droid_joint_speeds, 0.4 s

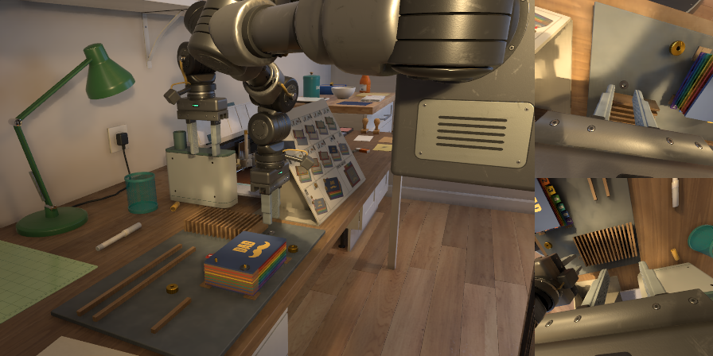R joints 110 -3 -131 66 -58 35 68, 623 -72 201, 0 0 -100, 100 7 0, 50. L joints 92 -19 -120 75 -61 9 10, 461 -96 53, 0 0 -100, -7 100 0, 31. Torso joints 712. Base. Camera 9 701 422, 48 -83 -29, -87 -49 -2

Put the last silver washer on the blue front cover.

[0.01, 0.01, 0.01, 0.01, 0.00, 0.00, 0.00, 0.55, -0.19, -0.01, 0.01, -0.15, -0.04, -0.12, -0.13, 0.72, -0.003, 0.000, 0.000, 0.000]
